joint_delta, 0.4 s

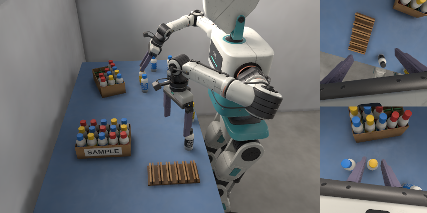R joints 85 80 -83 126 -113 72 51, 475 -343 119, 50 -1 -87, -2 -100 0, 46. L joints 144 64 -126 119 115 -92 74, 361 300 214, 0 0 -100, 42 -91 0, 128. Torso joints 363. Base. Camera 501 1133 919, -7 -80 -60, -100 9 0

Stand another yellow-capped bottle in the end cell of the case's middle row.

R490502495502488490505460 B500500500
